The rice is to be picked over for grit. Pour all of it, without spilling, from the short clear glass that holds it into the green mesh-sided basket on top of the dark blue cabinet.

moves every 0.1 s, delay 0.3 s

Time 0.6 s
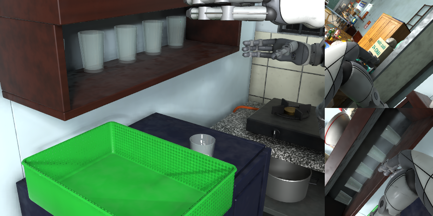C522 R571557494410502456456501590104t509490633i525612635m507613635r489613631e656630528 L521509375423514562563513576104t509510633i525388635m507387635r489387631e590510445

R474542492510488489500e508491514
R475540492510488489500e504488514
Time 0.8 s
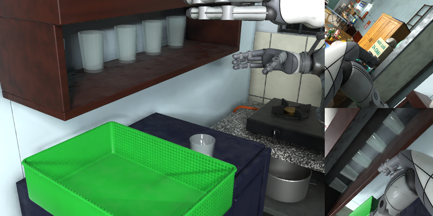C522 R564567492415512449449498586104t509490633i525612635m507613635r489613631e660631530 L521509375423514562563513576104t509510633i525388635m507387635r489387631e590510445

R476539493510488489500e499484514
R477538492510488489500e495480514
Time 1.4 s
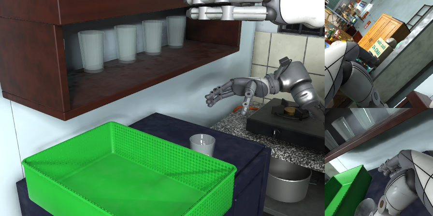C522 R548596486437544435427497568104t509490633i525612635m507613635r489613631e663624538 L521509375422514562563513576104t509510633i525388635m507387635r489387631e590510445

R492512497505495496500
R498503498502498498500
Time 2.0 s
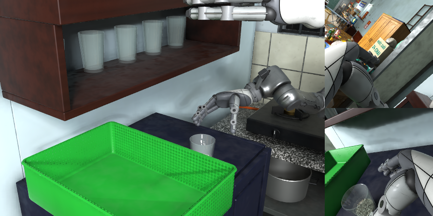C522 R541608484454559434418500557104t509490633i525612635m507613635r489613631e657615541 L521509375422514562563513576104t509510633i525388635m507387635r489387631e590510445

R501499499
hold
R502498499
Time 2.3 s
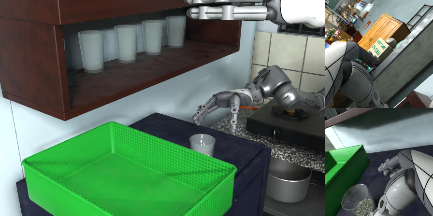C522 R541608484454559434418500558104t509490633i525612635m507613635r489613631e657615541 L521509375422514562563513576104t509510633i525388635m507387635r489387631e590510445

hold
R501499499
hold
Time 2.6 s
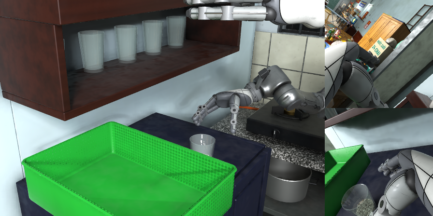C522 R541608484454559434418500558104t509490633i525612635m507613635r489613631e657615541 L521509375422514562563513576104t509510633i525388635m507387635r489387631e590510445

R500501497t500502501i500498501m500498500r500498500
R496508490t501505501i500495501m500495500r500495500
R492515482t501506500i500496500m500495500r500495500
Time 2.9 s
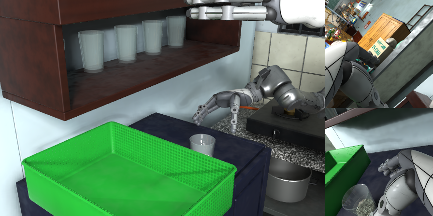C522 R541608484453559434418500558104t509490633i525612635m507613635r489613631e657615541 L521509375422514562563513576104t509510633i525388635m507387635r489387631e590510445

R488520477t501505500i500499499m500495500r500495500e488512481
R486522474i500503498m500496500r500496500e487512479
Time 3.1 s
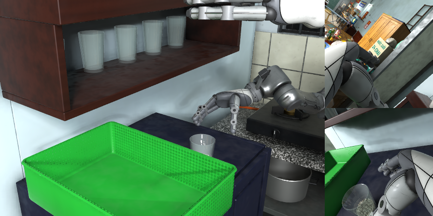C522 R541608484453559434418500558104t509490633i525612635m507613635r489613631e657615541 L521509375422514562563513576104t509510633i525388635m507387635r489387631e590510445

R487519477
R489515482t500502500i500508498m500499500
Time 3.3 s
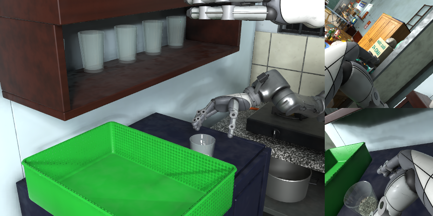C522 R539611480454559434418500558095t510495634i525605637m506608635r489609631e655618537 L521509375422514562563513576104t509510633i525388635m507387635r489387631e590510445

R492511486t500509501i500504499m500498500
R495508490t500500501i501506498m500499500
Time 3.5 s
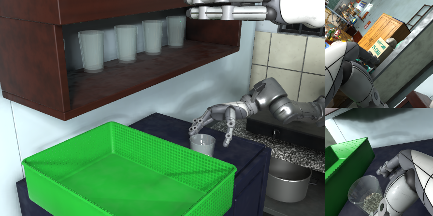C522 R536615476454559434418500557091t510497634i524603637m506606635r489607631e652621533 L521509375422514561563513577104t509510633i525388635m507387635r489387631e590510445

R498504495t500498500i500500499
Ri500498499
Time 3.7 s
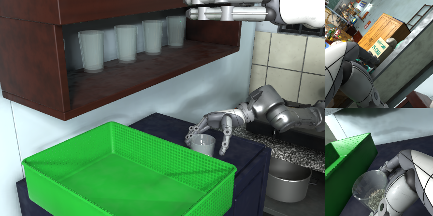C522 R533619471454559434418500557090t510498634i524603637m506605635r489605631e650623529 L521509375422514561563513577104t509510633i525388635m507387635r489387631e590510445

Ri500496500
Rt500506501i500497501m500498500
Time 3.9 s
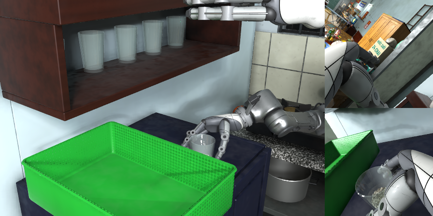C522 R531622468454559434418500558087t511502635i524608636m506604635r489605631e648624526 L521509375422514562563513577104t509510633i525388635m507387635r489387631e590510445

Rt500499500i500498500m500501500
Rm500501500
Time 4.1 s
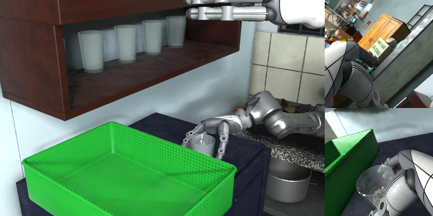C522 R530623467454559434418500558091t510499634i525608636m506604635r489605631e648624526 L521509375422514562563513576104t509510633i525388635m507387635r489387631e590510445

hold
R502498501
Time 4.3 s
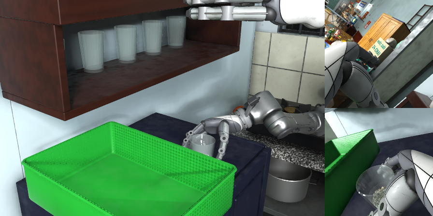C522 R530623467454559434418500558090t510499634i525605635m506604635r489605631e648624526 L521509375422514562563513576104t509510633i525388635m507387635r489387631e590510445

hold
hold
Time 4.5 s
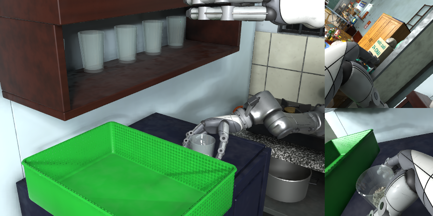C522 R530623467454559434418500558088t510499634i524604636m506604635r489605631e648624526 L521509375422514562563513576104t509510633i525388635m507387635r489387631e590510445

Rt500499500
Rt500502500i500496500m500496500r500496500
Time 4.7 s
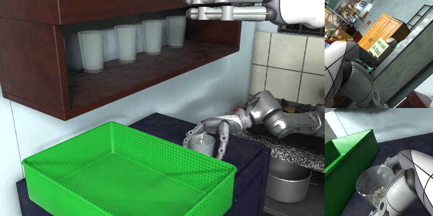C522 R530623467454559434418500558090t510498634i525604635m506604635r489605631e648624526 L521509375422514562563513576104t509510633i525388635m507387635r489387631e590510445

Rt501503500i500495500m500495500r500495500
Ri500495500m500495500r500495500
Rt501503500i500495500m500495500r500495500
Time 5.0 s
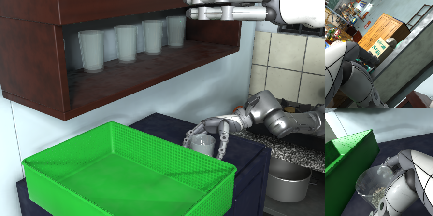C522 R530622468454559434418500558090t510497634i525603635m506604635r489605631e648624526 L521509375423514562563513576104t509510633i525388635m507387635r489387631e590510445

Rt501503500i500495500m500495500r500495500
Rt501503500i500495500m500495500r500495500
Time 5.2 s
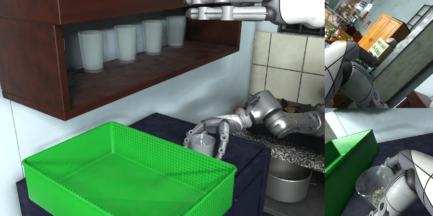C522 R530622468454559434418500558083t510500634i524599635m506600635r489601631e648624526 L521509375423514562563513576104t509510633i525388635m507387635r489387631e590510445

Rt501503500i500495500m500495500r500495500
Rt501503500i500495500m500495500r500495500
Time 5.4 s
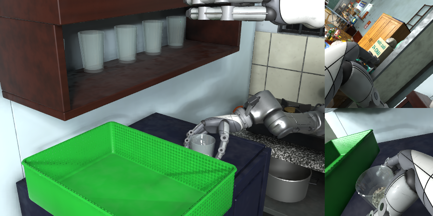C522 R530622468454559434418500558080t510501634i524597635m506598635r489599631e648624526 L521509375423514562563513576104t509510633i525388635m507387635r489387631e590510445

Rt501504500i500495500m500495500r500495500
Rt501504500i500495500m501500500r500495500
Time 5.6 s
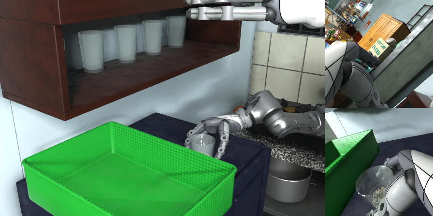C522 R530622468454559434418500558073t511504634i524593635m506594635r489595631e648624526 L521509375423514562563513576104t509510633i525388635m507387635r489387631e590510445

Rt501504500i500495500m500501500r500495500
Rt501504500i501500500r500495500 L502499500
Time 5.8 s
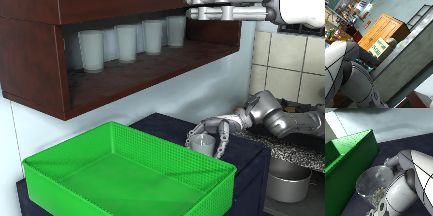C522 R530622468454559434418500558069t511506634i524590635m506591635r489591631e648624526 L521509375423514562563513576104t509510633i525388635m507387635r489387631e590510445

Rt501504500i500501500r500495500
Rt500501500i500499500r500498500
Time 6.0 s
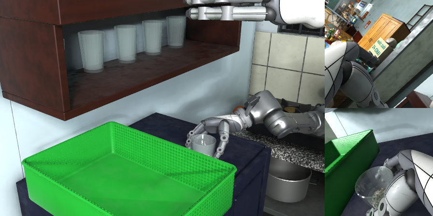C522 R530622468454559434418500558065t512508634i524588635m507590635r489589631e648624526 L521509375423514562563513576104t509510633i525388635m507387635r489387631e590510445

Rt500511499i499493499m500496499
Rt501523497i499487498m500493499r500497500
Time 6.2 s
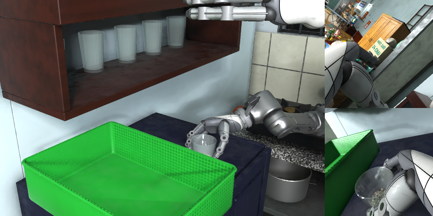C522 R530622468454559434418500558063t512510634i525588635m506591635r489585631e648624526 L521509375422514562563513576104t509510633i525388635m507387635r489387631e590510445

Rt502530496i499484498m500492499r500496499
Rt502528496i499484498r500495499
R501493500t502529495i499481497m500491499r500494499
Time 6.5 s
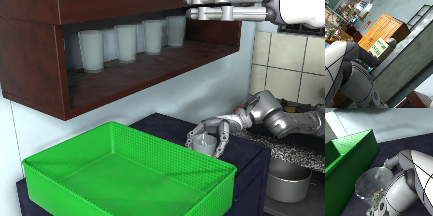C522 R530622468454559434418500558063t512510634i525587635m506591635r489585631e648624526 L521509375422514562563513576104t509510633i525388635m507387635r489387631e590510445

R501484499500499500500t502529495
R499473498500497500500t502529495
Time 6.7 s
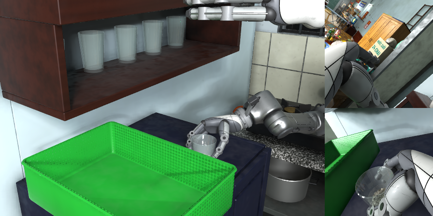C522 R530622467454559434418500558057t512513634i524585635m506588635r489585631e648624526 L521509375422514562563513576104t509510633i525388635m507387635r489387631e590510445

R497463496500495500500t502529495e485470510
R493456493501492500500t502529495e480461510
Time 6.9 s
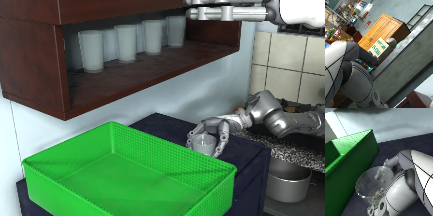C522 R530622468454559434418500558056t513514634i525585635m506588635r489585631e648624526 L521509375423514562563513576104t509510633i525388635m507387635r489387631e590510445

R488453489503490500500t502530495e476454507
R484454484505488500500t502530495e473450501
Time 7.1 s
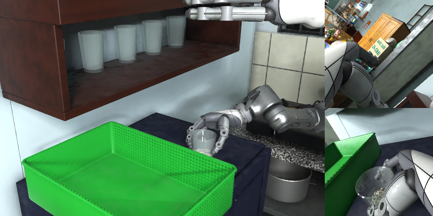C522 R530618467454559433418500557056t512513634i525585635m507587635r489585631e646620527 L521509375423514562563513576104t509510633i525388635m507387635r489387631e590510445

R482457479507487501500t501530495e472448495
R481463476510488501500t501530495
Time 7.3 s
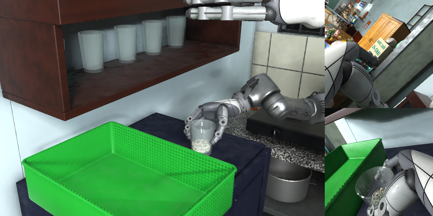C522 R528607465459559431414500551056t512513634i525585635m507587635r489585631e642612530 L521509375422514562563513576104t509510633i525388635m507387635r489387631e590510445

R481472475513490502500t501530495
R482481475514492503500t501530495
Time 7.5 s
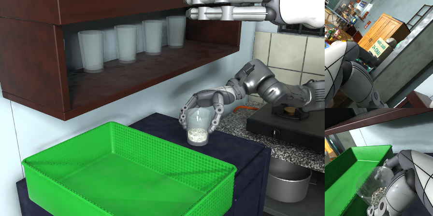C522 R525598462465562429410499543056t512513634i525585635m507587635r489585631e636601530 L521509375422514561563513577104t509510633i525388635m507387635r489387631e590510445

R484488476515493503500t501530495
R486494478515493503500t501530495
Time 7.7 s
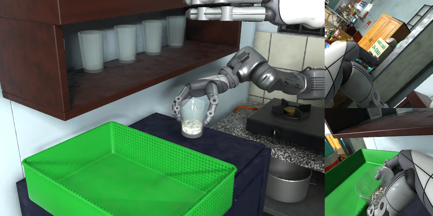C522 R520590457472567431406496534056t512513634i525585635m507587635r489585631e630590528 L521509375422514561563513577104t509510633i525388635m507387635r489387631e590510445

R488497481514494504500t501530495
R490499485512495504500t501530495
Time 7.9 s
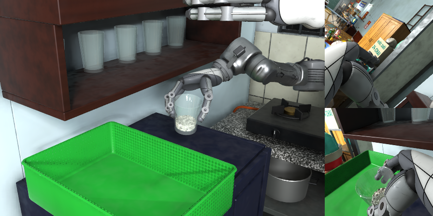C522 R516586451475573437404491527056t512513634i525585635m507587635r489585631e624582523 L521509375422514561563513577104t509510633i525388635m507387635r489387631e590510445

R493500490510496504500t501530494
R497500494506498503500t501530494
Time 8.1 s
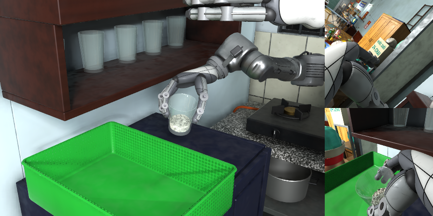C522 R512585447477580444403486520056t512513634i525585635m507587635r489585631e620576517 L521509375422514561563513577104t509510633i525388635m507387635r489387631e590510445

Rt501530494
Rt501529495
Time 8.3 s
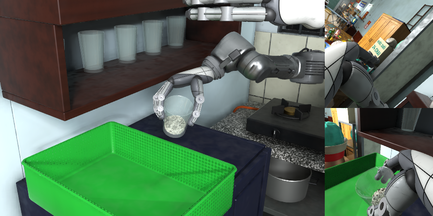C522 R510585444477583449403483515056t512513634i525585635m507587635r489585631e618573513 L521509375422514561563513577104t509510633i525388635m507387635r489387631e590510445

R503498500500500500500t501529495
Rt501529495
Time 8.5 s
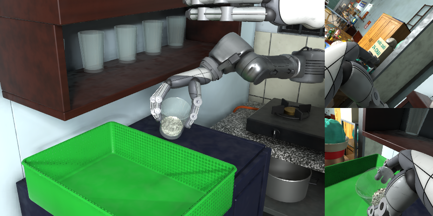C522 R508586442477586455403479511056t513513634i525585635m507587635r489585631e617571511 L520509375422514561563513577104t509510633i525388635m507387635r489387631e590510445

Rt501530494
Rt501530494
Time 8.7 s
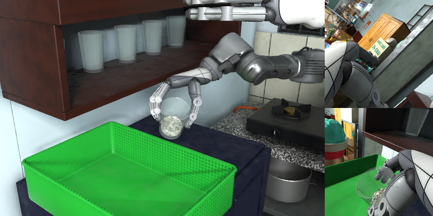C522 R508586442476586455403479511056t513513634i525585635m507587635r489585631e617572511 L521509375422514562563513576104t509510633i525388635m507387635r489387631e590510445

R501499499501499500500t501529495
R498500495505498502500t501529495
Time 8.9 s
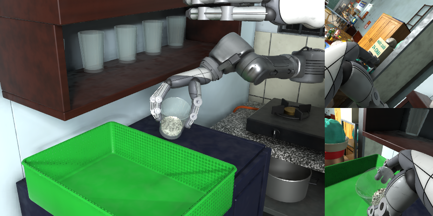C522 R508586442476586455403479511056t512513634i525585635m507587635r489585631e617571511 L521509375422514562563513576104t509510633i525388635m507387635r489387631e590510445

R494501491509496504500t501529495
R492504488513494505500t501529495
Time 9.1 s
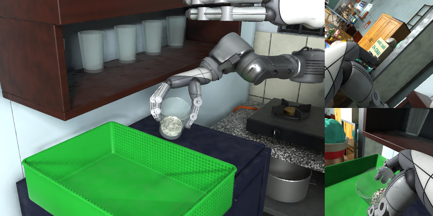C522 R508586442476586455403479511056t513513634i525585635m507587635r489585631e617571511 L521509375423514562563513576104t509510633i525388635m507387635r489387631e590510445

R491506487515493506500t500529495
R491507488515492507500t500529495
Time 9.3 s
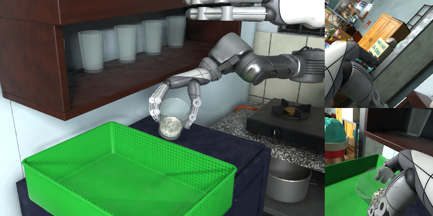C522 R508586441477587456403479510056t512513634i525585635m507587635r489585631e616571509 L521509375423514562563513576104t509510633i525388635m507387635r489387631e590510445

R492507491515492507500t500529495e495493483
R494507493514492507500t500530495e495494486
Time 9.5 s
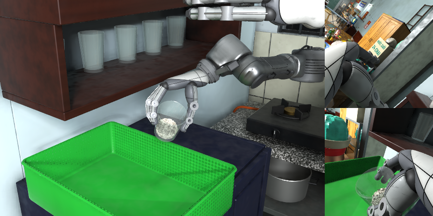C522 R505588439475590464403474502056t512513634i525585635m507587635r489585631e615569505 L521509375422514562563513577104t509510633i525388635m507387635r489387631e590510445

R495507493514492508500t500529495e496497488
R496506494514491509500t500530495
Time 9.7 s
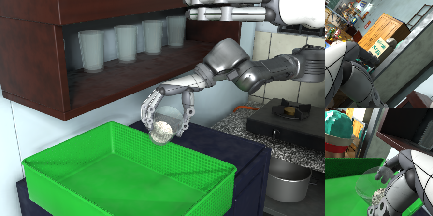C522 R503589437473592471404471495056t512513634i525585635m507587635r489585631e613568501 L520509375422514561563513577104t509510633i525388635m507387635r489387631e590510445

R496506495514491509500t500530495
R498505495513492509500t500530494
